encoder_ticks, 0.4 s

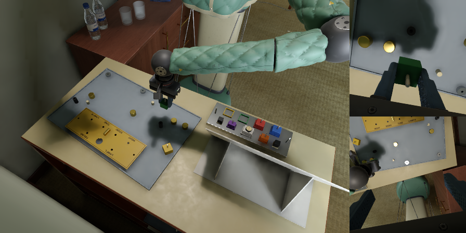R joints 115 35 -94 101 -68 97 -114, 735 -81 1363, 0 0 -100, 0 -100 0, 110. L joints 90 40 -108 110 83 -73 74, 709 123 939, 1 0 -100, 5 -100 0, 33. Torso joints 759. Camera 1184 457 1660, -49 -30 -82, -53 85 1
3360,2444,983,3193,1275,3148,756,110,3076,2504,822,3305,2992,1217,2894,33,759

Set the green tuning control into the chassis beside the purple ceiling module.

3353,2446,979,3200,1267,3140,759,110,3068,2631,806,3390,2955,1218,2863,23,772
